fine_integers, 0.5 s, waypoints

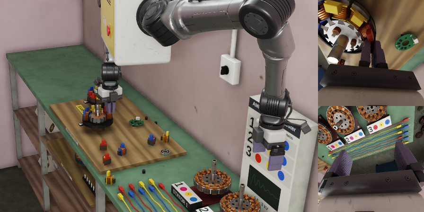R 301 -447 1135, 0 0 -100, 0 -100 0, 94. L -10 430 906, 0 0 -100, 97 24 0, 7. Base. Camera -350 -1648 1893, 24 88 -42, 97 -24 4
30134,-44667,113471,-31411,-2,0,9400,-955,43034,90560,-19409,-24692,68,740,0,0,0

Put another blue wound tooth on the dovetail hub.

30131,-44669,113460,-31410,0,1,9400,-953,43030,90911,-19402,-24695,79,2240,2,1,0
